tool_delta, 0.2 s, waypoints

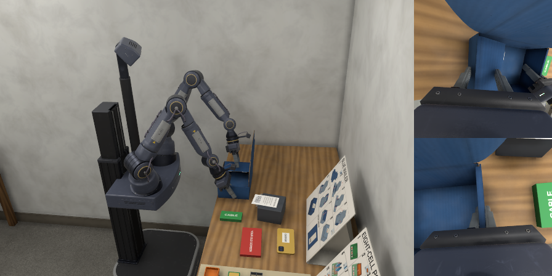R 73 1105 1536, 49 87 -9, -18 0 -98, 9. L 109 1058 1747, 15 91 -40, -17 -37 -91, 55. Base. Camera 1127, -3 45 89, 100 6 0

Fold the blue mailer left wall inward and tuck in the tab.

R495502508500500500491 L497498506516514505496 B500500500
